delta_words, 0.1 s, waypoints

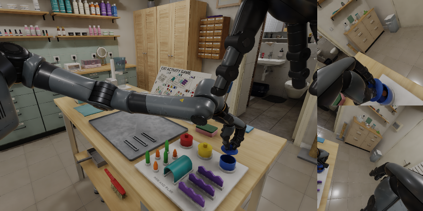R 133 55 203, 0 100 -1, 99 0 12, 96, tips 17 -13 122, 29 106 123, 6 107 125, -18 107 121. L 242 348 483, 0 100 -1, -93 -1 -37, 6, tips 17 -34 123, 24 -57 125, 6 -57 124, -14 -43 56. Camera 1319, -1 38 93, 100 1 0

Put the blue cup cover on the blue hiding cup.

R right 0 tipaway 0 L down 2 tipaway 0 close 6t503482493i499510496m500509496r500500500
